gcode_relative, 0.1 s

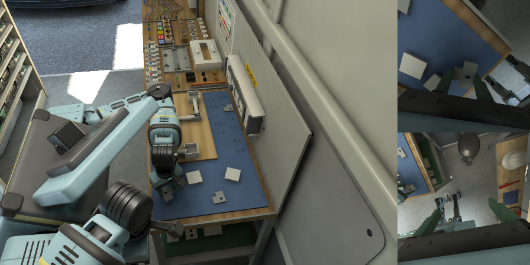R 331 -279 339, 0 0 -100, 0 -100 0, 110. L 389 58 62, 0 0 -100, -91 -43 0, 47. Base. Camera 417 -559 1009, 10 69 -72, 99 -13 1

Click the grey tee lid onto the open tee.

T2 G91 G1 X-0.4 Y20.8 Z6.8 A-0.1 B-0.1 C-1.1 S36.5
